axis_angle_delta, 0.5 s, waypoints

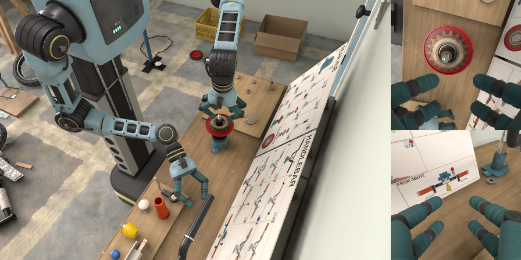R 489 -280 76, 73 -52 -45, -58 -81 0, 33, tips 19 -25 131, 19 25 131, -19 25 131, -19 -25 131. L 462 -37 198, 0 0 -100, 98 22 0, 34, tips 19 25 110, 19 -25 110, -19 -25 110, -19 25 110. Base. Camera 706 -572 905, -33 51 -80, 88 48 -7

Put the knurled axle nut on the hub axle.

right position: 3.1 -8.3 -2.7; rotation: 0.06 0.06 -1.00 21.0; gripper: 3.3; thumb: 0.0 0.0 0.0; index: 0.0 0.1 0.0; middle: 0.0 0.0 0.0; ring: 0.0 0.0 0.0
left position: 0.0 0.0 0.0; gripper: 3.4; thumb: 0.0 0.1 0.0; index: 0.0 0.0 0.0; middle: 0.0 -0.1 0.0; ring: 0.0 0.0 0.0
base: 0.0 0.0 0.0
